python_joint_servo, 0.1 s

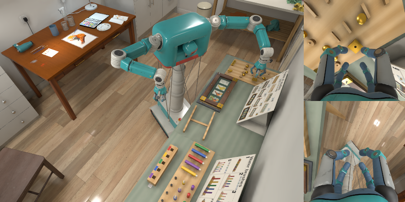R joints 66 93 -68 123 96 -79 -142, 362 -393 161, 0 -1 -100, -99 -12 0, 36, tips 0 -24 123, 25 0 123, 0 25 123, -25 0 123. L joints 60 78 -70 93 -90 75 63, 460 447 80, 0 0 -100, 81 58 0, 46, tips 0 30 123, 30 0 123, 0 -30 123, -29 0 123. Torso joints 464. Base. Camera 1181 -839 1246, -58 27 -77, 47 88 -4
right.servo_j([1.150, 1.625, -1.187, 2.144, 1.668, -1.382, -2.476])
right.gripper.move(0.036)
right.move_thumb(0.000, -0.024, 0.123)
right.move_index(0.025, 0.000, 0.123)
right.move_middle(0.000, 0.025, 0.123)
right.move_ring(-0.025, 0.000, 0.123)
left.servo_j([1.044, 1.356, -1.213, 1.615, -1.568, 1.316, 1.105])
left.gripper.move(0.046)
left.move_thumb(0.000, 0.030, 0.123)
left.move_index(0.030, 0.000, 0.123)
left.move_middle(0.000, -0.030, 0.123)
left.move_ring(-0.029, 0.000, 0.123)
torso.move(0.464)
base.move(0.000, 0.000, 0.000)

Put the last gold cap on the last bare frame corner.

right.move_thumb(0.000, -0.024, 0.122)
left.servo_j([1.040, 1.354, -1.214, 1.607, -1.572, 1.313, 1.103])
left.move_index(0.030, 0.000, 0.124)
left.move_middle(0.000, -0.030, 0.124)
